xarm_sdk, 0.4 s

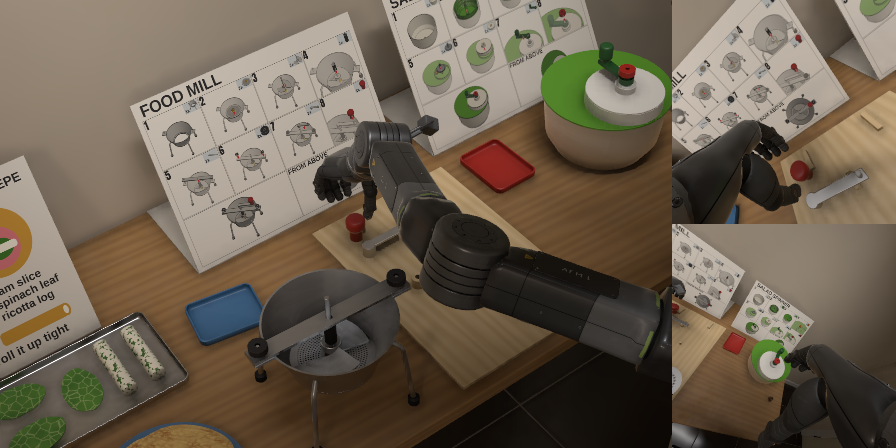R 437 -10 442, 0 0 -100, 100 0 0, 96, tips 15 -12 123, 21 106 124, 4 106 125, -13 107 122, -28 104 102. L 676 433 94, -1 0 -100, -98 -19 1, 49, tips 15 -15 124, 21 -79 126, 4 -79 125, -12 -79 121, -28 -82 110. Base. Camera -566 945 1350, 67 -26 -70, -41 -91 -6
right.set_servo_cartesian([437.1, -10.4, 441.9, -179.9, 0.1, 90.0])
right.set_gripper_position(850)
right.move_thumb(15.0, -12.0, 123.1)
right.move_index(21.1, 105.6, 124.2)
right.move_middle(4.0, 106.2, 125.3)
right.move_ring(-12.5, 106.7, 121.6)
right.move_little(-28.2, 104.4, 102.2)
left.set_servo_cartesian([675.6, 432.7, 94.2, 179.6, 0.1, -79.0])
left.set_gripper_position(436)
left.move_thumb(14.7, -14.6, 124.4)
left.move_index(20.8, -78.7, 125.8)
left.move_middle(3.9, -79.1, 125.2)
left.move_ring(-12.3, -79.4, 121.2)
left.move_little(-27.9, -81.7, 109.5)
base.move(0.0, 0.0, 0.0)

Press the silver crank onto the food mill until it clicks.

right.set_servo_cartesian([435.9, -9.6, 442.4, -180.0, 0.1, 90.0])
left.set_servo_cartesian([677.3, 432.9, 89.5, 179.9, 0.1, -78.9])
left.set_gripper_position(438)
left.move_thumb(14.8, -14.7, 124.4)
left.move_index(20.8, -78.8, 125.8)
left.move_ring(-12.3, -79.9, 121.3)
left.move_little(-27.8, -81.8, 109.5)
base.move(-0.1, 0.0, 0.0)
